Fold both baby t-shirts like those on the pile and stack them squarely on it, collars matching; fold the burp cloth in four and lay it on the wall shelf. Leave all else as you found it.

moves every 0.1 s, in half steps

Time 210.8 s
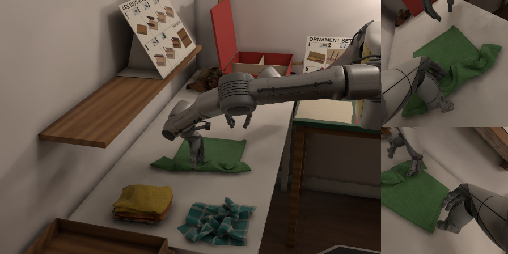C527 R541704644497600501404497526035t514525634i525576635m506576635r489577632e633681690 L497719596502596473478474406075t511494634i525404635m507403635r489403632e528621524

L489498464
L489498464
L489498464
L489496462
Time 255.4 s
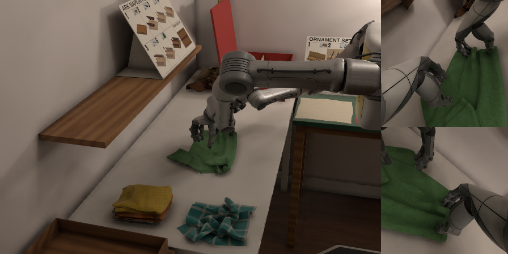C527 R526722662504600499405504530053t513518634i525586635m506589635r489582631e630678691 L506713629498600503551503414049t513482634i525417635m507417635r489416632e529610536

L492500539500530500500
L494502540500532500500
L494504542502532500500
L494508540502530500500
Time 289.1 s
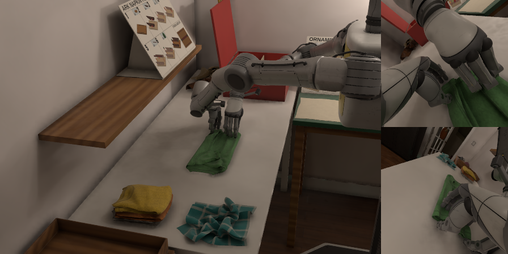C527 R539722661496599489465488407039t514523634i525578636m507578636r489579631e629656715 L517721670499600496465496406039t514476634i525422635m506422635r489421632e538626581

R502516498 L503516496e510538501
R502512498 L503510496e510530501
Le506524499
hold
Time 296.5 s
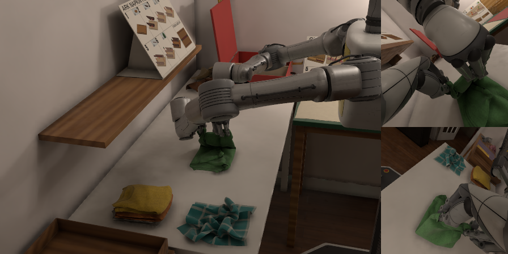C527 R525699614509596527472529408000t517540634i525551635m505551635r489551631e581650690 L501698622510594532472533410000t518456634i526442637m507449635r489448632e514621512

R489530450510500497500t506542477 L487530452511500495500t505461478
R488532454510500497500t506542477 L488534454510500497500t505461478
R488536456510500499500t506542477 L488538456510500497500t505461478
R490540460508498499500t506542477 L490540460510500497500t505461478
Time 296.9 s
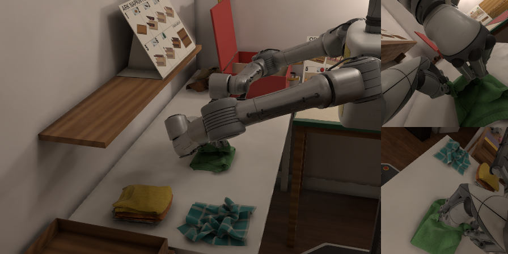C527 R522706604511593535472536411000t517540634i525551635m505551635r489551631e573652679 L498705612512591539473541413000t518456634i526442637m507449635r489448632e517631502

R491544464508498499500t506542477 L493546465508500497500t505461478
R492542469508500499500t506542477 L492546469508500497500t505461478
R497534477506500499500t506542477 L495538477t505461478
R498524486504500501500t506542477 L498526486504500499500t505461478
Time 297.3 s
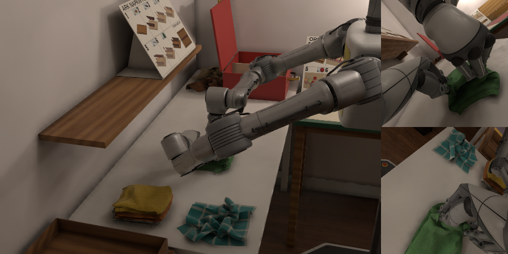C527 R520714598513591540474542413000t517540634i525551635m505551635r489551631e570655670 L496714606514589544474546415000t518456634i526442637m507449635r489449632e520641499

R501512494t506542477 L501512494t505461478
Rt506542477 L502504498t505461478
Rt506542477 Lt505461478
Rt506542477 Lt505461478
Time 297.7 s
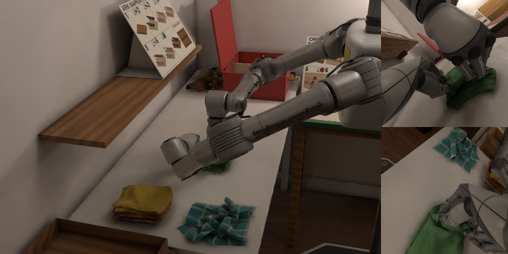C527 R520716597512591541474542413000t517540634i525551635m505551635r489551631e570656669 L496716605514588545474547416000t518456634i526442637m507449635r489448632e521642499

Rt506542477 Lt505461478
Rt506542477 Lt505461478
R502498502t506542477 L504498503t505461478
R503498505t506542477 L503498505t505461478
Rt506542477 Lt505461478
Rt506542477 Lt505461478
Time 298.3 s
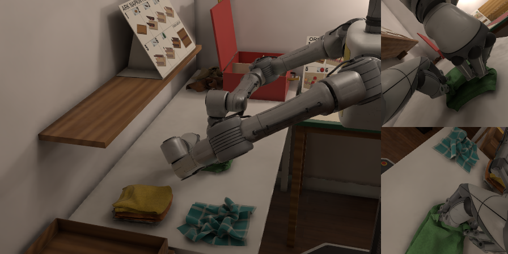C527 R520716597512591541473542413000t517540634i525551635m505551635r489551631e570656669 L496716605514588545474547416000t518456634i526442637m507449635r489448632e521642499

Rt506542477 Lt505461478
Rt506542477 Lt505461478
Rt506542477 Lt505461478
Rt506542477 Lt505461478
Rt506542477 Lt505461478
Rt506542477 Lt505461478
Rt506542477 Lt505461478
Rt506542477 Lt505461478
Rt506542477 Lt505461478
Rt506542477 Lt505461478
Rt506542477 Lt505461478
Rt506542477 Lt505461478
Rt506542477 Lt505461478
Rt506542477 Lt505461478
Rt506542477 Lt505461478
Rt506542477 Lt505461478
Rt506542477 Lt505461478
Rt506542477 Lt505461478
Rt506542477 Lt505461478
Rt506542477 Lt505461478
Rt506542477 Lt505461478
Rt506542477 Lt505461478
Rt506542477 Lt505461478
Rt506542477 Lt505461478
Rt506542477 Lt505461478
Rt506542477 Lt505461478
Rt506542477 Lt505461478
Rt506542477 Lt505461478
Rt506542477 Lt505461478
Rt506542477 Lt505461478
Rt506542477 Lt505461478
Rt506542477 Lt505461478
Rt506542477 Lt505461478
Rt506542477 L504496503t505461478
Rt506542477 L503492505t505461478
Rt506542477 L505488509t505461478
Rt506542477 L506486513t505461478
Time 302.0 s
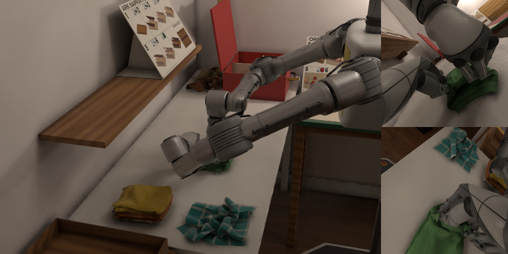C527 R520716597512591541473542413000t517540634i525551635m505551635r489551631e570656669 L496715606514588545474547416000t518456634i526442637m507449635r489448632e521642499

R504500503t506542477 L506488517t505461478
Rt506542477 L505494519t505461478
Rt506542477 L506502517t505461478
R504502501t506542477 L506510513t505461478
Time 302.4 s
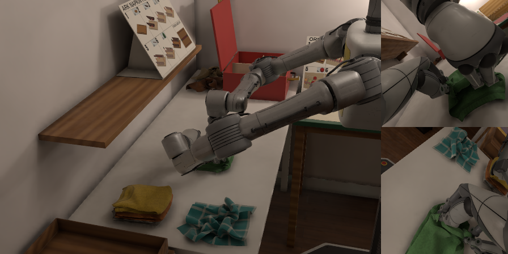C527 R520716597512591541473542413000t517540634i525551635m505551635r489551631e570656670 L497714610514588545474547416000t518456634i526442637m507449635r489448632e520642502

R504504501t506542477 L505514509t505461478
R502504500t506542477 L503514507t505461478
R502502500t506542477 L504508503t505461478
Rt506542477 Lt505461478
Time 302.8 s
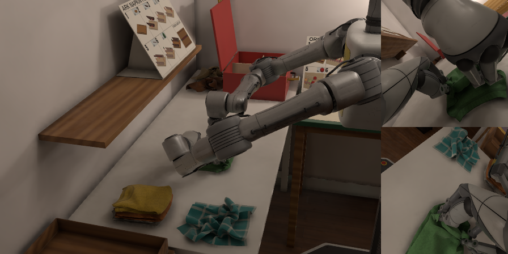C527 R520717597512591541473542413000t517540634i525551635m505551635r489551631e570657669 L497717611514588545474547416000t518456634i526442637m507449635r489448632e520644503

Rt506542477 Lt505461478
Rt506542477 Lt505461478
Rt506542477 Lt505461478
Rt506542477 Lt505461478
Rt506542477 Lt505461478
Rt506542477 Lt505461478
Rt506542477 Lt505461478
Rt506542477 L502498502t505461478
R503490507498500500500t506542477 L503492507t505461478
R506478511t506542477 L506482511498500502500t505461478
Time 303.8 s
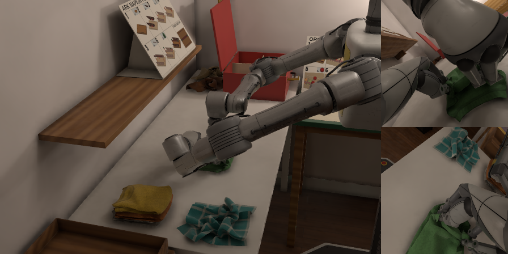C527 R520717598512591540474542413000t517540634i525551635m505551635r489551631e570657670 L497716611514588545474547416000t518456634i526442637m507449635r489448632e520644504

R509464522496500501500t506542477 L509470520493500503500t505461478
R510454528493500503500t506542477 L510460526492498503500t505461478
R513454534492500503500t506542477 L511458534492500503500t505461478
R515456538490500503500t506542477 L515462538492500503500t505461478
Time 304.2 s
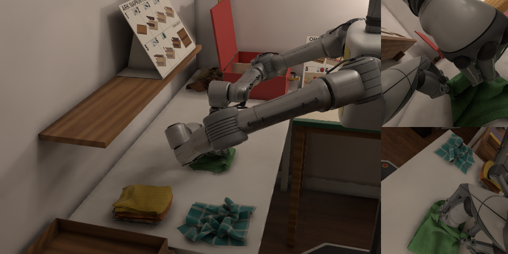C527 R522709603511593536473538411000t517540634i525551635m505551635r489551631e573654677 L499710616512591541474542413000t518456634i526442637m507449635r489449632e518637506

R514460542490500503500t506542477 L516466543492500503500t505461478
R515464547490500503500t506542477 L518468545492500503500t505461478
R517468549492500503500t506542477 L517472547489500505500t505461478
R517472549492500501500t506542477 L517476549489500505500t505461478
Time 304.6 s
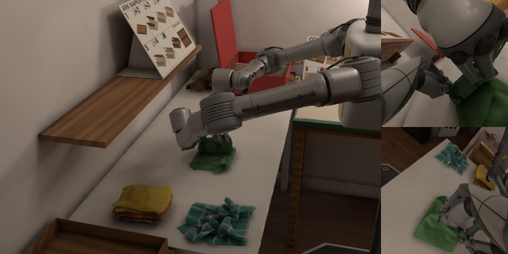C527 R524702612508595529472530409000t517540634i525551635m505551635r489551631e580651688 L502704625510593534473536411000t518456634i526442637m507449635r489449632e515628514

R514478540492500501500t506542477 L516482543492500503500t505461478
R512486532494500501500t506542477 L512488532494500501500t505461478
R508492517t506542477 L508494517t505461478
Rt506542477 Lt505461478
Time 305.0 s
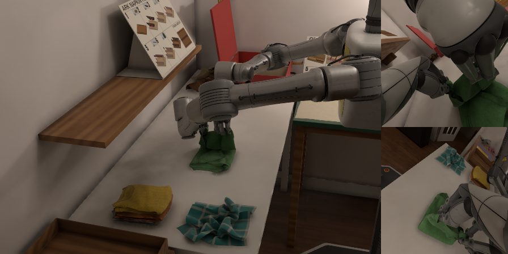C527 R526699619507597525472526408000t517540634i525551635m505551635r489551631e585650695 L504702632509595530472531409000t518456634i526442637m507449635r489448632e515624521

Rt506542477 Lt505461478
Rt506542477 Lt505461478
Rt506542477 Lt505461478
Rt506542477 Lt505461478
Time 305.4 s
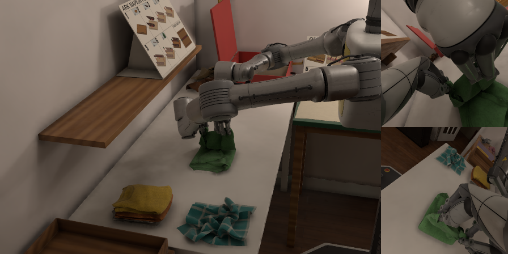C527 R526699619507596525472526408000t517540634i525551635m505551635r489551631e585650695 L504702632509595530472531409000t518456634i526442637m507449635r489449632e515624521

R501500494t506542477 L501498494t505461478
R496502483502500498500t506542477 L496498483502500500500t505461478
R492506469504500499500t506542477 L492502469506500499500t505461478
R488512456508500497500t506542477 L488508454508500497500t505461478
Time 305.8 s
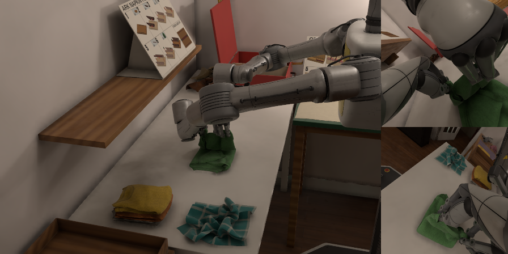C527 R525700615509596527472528408000t517540634i525551635m505551635r489551631e582650692 L503702628510594532472534410000t518456634i526442637m507449635r489448632e515625518

R486520445510500497500t506542477 L485514447511500495500t505461478
R486526445512500498500t506542477 L485518447513500496500t505461478
R487532452510500497500t506542477 L487526452512500498500t505461478
R488536458510500497500t506542477 L490532458510500497500t505461478
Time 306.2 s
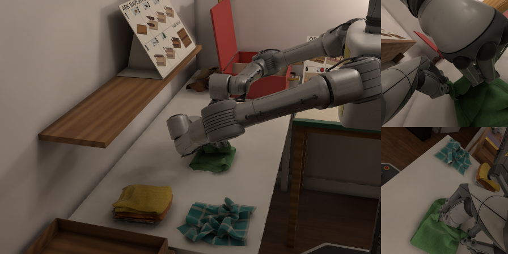C527 R522706604511593535473537411000t517540634i525551635m505551635r489551631e574652681 L499707618512591540473542413000t518456634i526442637m507449635r489449632e517633508

R491542462510500499500t506542477 L491536462508500497500t505461478
R493546467508500499500t506542477 L491542466507500497500t505461478
R496544475506500499500t506542477 L494540473506500499500t505461478
R496534483t506542477 L498532484504500499500t505461478
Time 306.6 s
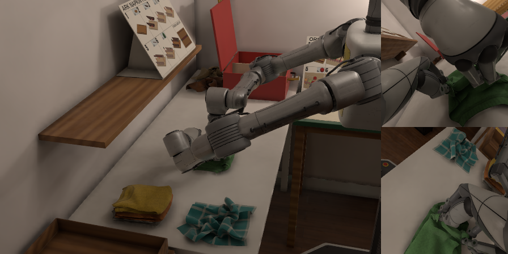C527 R520714599513591540474542413000t517540634i525551635m505551635r489551631e570655671 L498714612513589544474546415000t518456634i526442637m507449635r489448632e520642503

R501524490t506542477 L499520490t505461478
R503510496500500502500t506542477 Lt505461478
Rt506542477 L502502500t505461478
Rt506542477 Lt505461478
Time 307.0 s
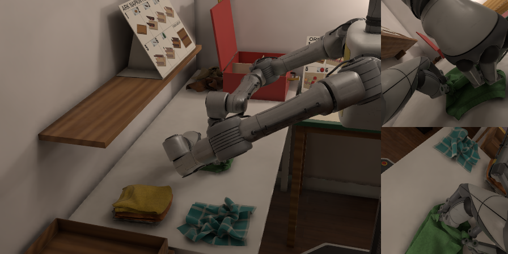C527 R520717597512591541474542413000t517540634i525551635m505551635r489551631e570657669 L497717611514588545474547415000t518456634i526442637m507449635r489449632e521644503

Rt506542477 Lt505461478
Rt506542477 Lt505461478
Rt506542477 Lt505461478
Rt506542477 Lt505461478
Rt506542477 Lt505461478
Rt506542477i493479488 Lt505461478
R501498496492500503500t504532485i496487493m500496496r500505501 L501496496492500503500t503472485i495520491m499505496r500495500
R499496492481500505500t500508495i500506499m501512500r500516501 L497494490481500507500t499496497i498500498m500489500r500485501
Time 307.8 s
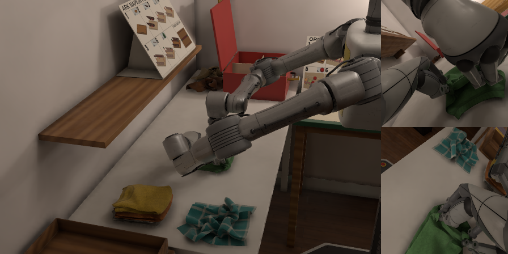C527 R520718596511592537473539412000t517541634i522554635m506552635r489554632e571657670 L497717610513590541474543414000t518455634i522440637m506448635r489446632e520643503

R501496490477500509500t498488500i501521501m501519501r500518500 L496494483475500508500t497517501i501486500m500481501r500482500
R502496488477500509500t497483501i503520501m501523501r500518499 L496494483473500508500t496521501i503485499m500476502r500481500
R500498484477500507500t497481502i501519500r500512499 L495496481475500508500t496521501i502484498m500483500r500488499
R498498484477500507500t499492500i500507499 L495496481477500507500t499508500i500493499m500493500
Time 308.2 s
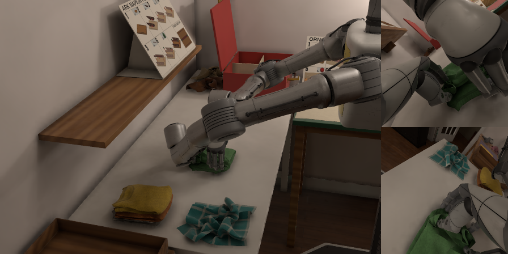C527 R519717593507598521472522407035t514525634i525577635m507576635r489575631e576662674 L495717605507597524472525407036t514476634i525424635m506423635r489424631e517631505

R498500484479500507500t500499500i500501500m500501500 L495498479477500507500t500501500i500499500m500499500
R498500486481500505500 L495498479479500507500m500501500
R498502486483500506500i500499500 L495498479481500505500i500501500
R498500484485500504500 L495498479483500504500
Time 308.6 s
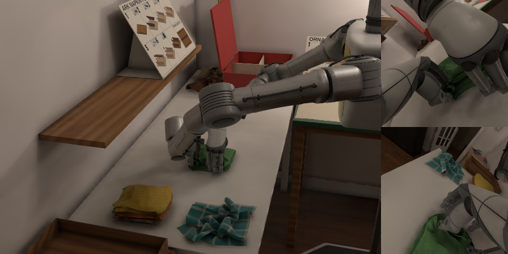C527 R518718589503600508471508405035t514525634i525576635m507576635r489577631e579666675 L494717600503599510471511405035t514475634i525424636m506424635r489423631e515622509

R499500482489500505500 L495498479487502504500
R497500481492500503500 L495498477489502505500
R498500484493500503500 L495500477490500503500
R498500484493500503500 L495498477492500503500
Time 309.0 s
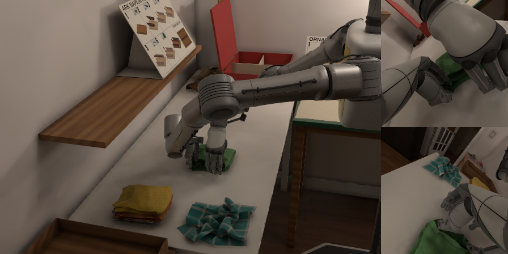C527 R517718585501600502471502404035t514525634i525576635m507576635r489577631e580668674 L492717595501600503471503404035t514475634i525424636m506424635r489423631e514617510

R498500484 L495498477494500501500
R498498484498500502500 L495498477496500501500
R500498488 L498498486
L501498494
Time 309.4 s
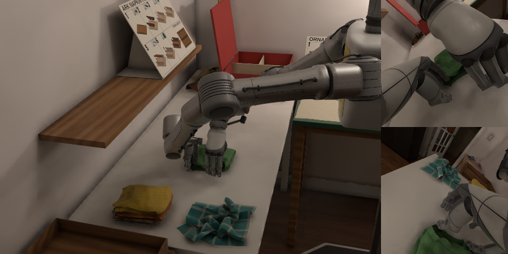C527 R516718582500600501471501404035t514525634i525576635m507576635r489577631e580669672 L491717591500600501471501404035t514475634i525424636m506424635r489423631e514615508

hold
R502498502
hold
R505486497500504500500 L500488498
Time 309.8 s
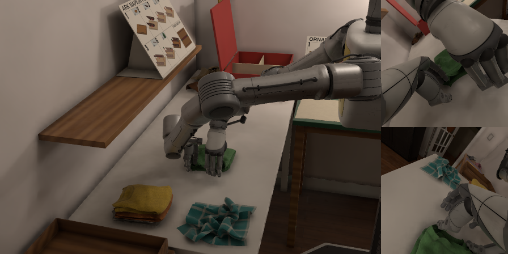C527 R516718582500600501471501404035t514525634i525576635m507576635r489577631e580669671 L491717592500600500471500404035t514475634i525424636m506424635r489423631e514615508

R507472493500508500500 L499474494
R514452490500516500500 L499456492
R522440489500524500500 L499446492
R531436496500530500500 L500442498498500502500
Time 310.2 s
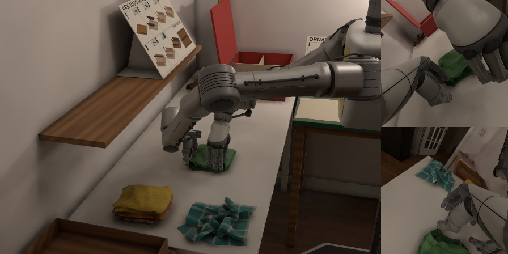C527 R519708580500600501458501409035t514525634i525576635m507576635r489577631e580669672 L490708590500600500471500404035t514475634i525424636m506424635r489423631e514609506

R537440507500534500500 L505446507
R544448520500538500500 L508452515496500499500
R548456529500538500500 L509460520494500499500
R549464537500538500500 L511468524494500501500e501464536
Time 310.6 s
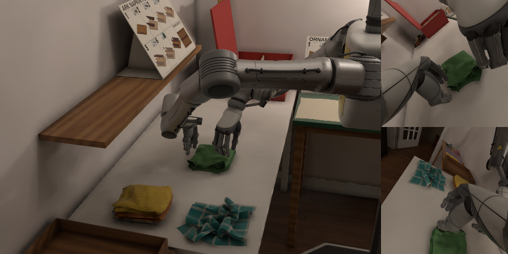C527 R528698585500600500435500424034t514525634i525576635m507576635r489577631e586672676 L491699593499600497471497404035t514475634i525424636m506424635r489423631e515600508

R551470542500536500500 L512472528493500503500
R550476546500536500500 L514480532493500503500
R550482548502534498500 L514484532493500503500
R542488542502528498500 L512490528496500501500
